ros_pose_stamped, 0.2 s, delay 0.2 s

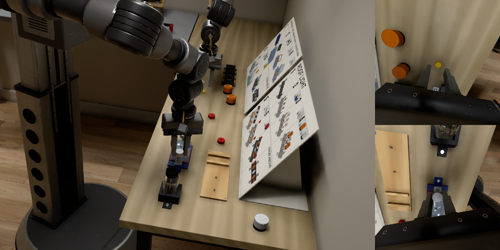R 493 -122 55, 0 0 -100, -79 -62 0, 24. L 364 343 47, 1 0 -100, -95 -31 -1, 32. Base. Camera 886 -1008 773, -33 77 -54, 89 44 9
right_pose: {position: {x: 0.4931, y: -0.1216, z: 0.0549}, orientation: {x: 0.899, y: -0.437, z: 0.000, w: 0.000}}
right_gripper: {position: 0.0238}
left_pose: {position: {x: 0.3642, y: 0.3432, z: 0.0472}, orientation: {x: -0.810, y: 0.587, z: -0.002, w: 0.003}}
left_gripper: {position: 0.0318}
base: {forward: 0.0000, left: 0.0000, turn_left: 0.000}

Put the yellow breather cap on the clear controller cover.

right_pose: {position: {x: 0.4933, y: -0.1214, z: 0.0548}, orientation: {x: 0.612, y: -0.791, z: 0.000, w: 0.001}}
right_gripper: {position: 0.0219}
left_pose: {position: {x: 0.3641, y: 0.3431, z: 0.0473}, orientation: {x: -0.810, y: 0.586, z: -0.001, w: 0.004}}
base: {forward: -0.0001, left: 0.0000, turn_left: 0.000}
